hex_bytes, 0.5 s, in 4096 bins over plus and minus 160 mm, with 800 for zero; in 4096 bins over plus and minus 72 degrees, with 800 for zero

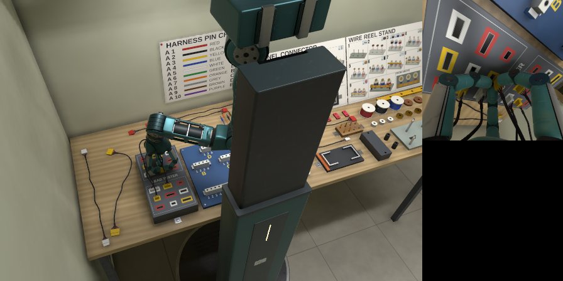R -165 1087 828, 6 97 -22, 34 -23 -91, 12, tips 0 -11 137, 15 9 139, -13 7 137. Base. Camera 1924, 1 75 67, 100 -2 0

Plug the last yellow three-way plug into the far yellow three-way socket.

8087FD80E800800800F098008008008008007F3800800800800800800
